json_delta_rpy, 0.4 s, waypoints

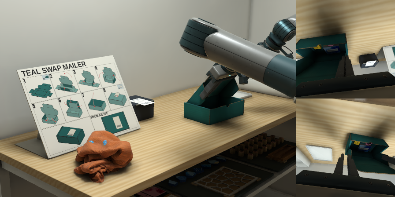R 605 -217 157, 60 1 -80, 7 100 6, 14. L 660 3 112, 64 -11 -76, 14 99 -3, 2. Base. Camera -263 1480 554, 61 -75 -26, -77 -63 1

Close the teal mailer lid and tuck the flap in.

{"right": {"position": {"x": 58.7, "y": -8.6, "z": 11.6}, "rotation": {"roll": 11.3, "pitch": 3.1, "yaw": 26.5}, "grip": 0.28}, "left": {"position": {"x": -0.3, "y": -0.9, "z": -2.2}, "rotation": {"roll": 0.0, "pitch": 0.7, "yaw": 0.1}, "grip": 0.00}, "base": {"forward": 0.1, "left": 0.2, "turn_left": 0.0}}
